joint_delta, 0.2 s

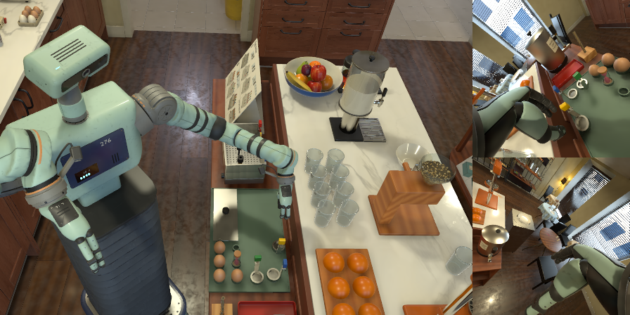R joints 130 70 -82 93 -113 110 -163, 432 -181 736, 0 0 -100, 100 0 0, 81, tips 13 -10 103, 18 89 104, 3 90 105. L joints 0 45 14 88 93 -85 -19, 392 475 198, -1 0 -100, -86 51 1, 27, tips 13 -20 104, 17 -59 105, 3 -59 105. Torso joints 440. Base. Camera 880 -260 1420, -47 47 -74, 66 75 5

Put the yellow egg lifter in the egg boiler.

R500500500500500501500500 L585478450425506482434499t500500500i500500500m500500500 B500500500
